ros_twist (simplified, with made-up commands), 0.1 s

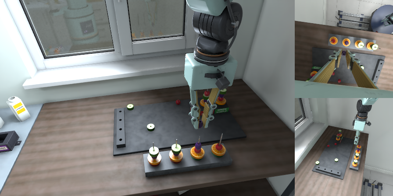R 717 -339 176, 0 1 -100, -53 85 1, 20. Base. Camera 218 -412 659, 69 38 -61, 43 -90 -7

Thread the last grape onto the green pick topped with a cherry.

twist: {linear: {x: 0.013, y: -0.205, z: 0.039}, angular: {x: 0.00, y: 0.00, z: 0.00}}
gripper: {position: 0.017}
cmd_vel: {linear: {x: 0.000, y: 0.000}, angular: {z: 0.00}}
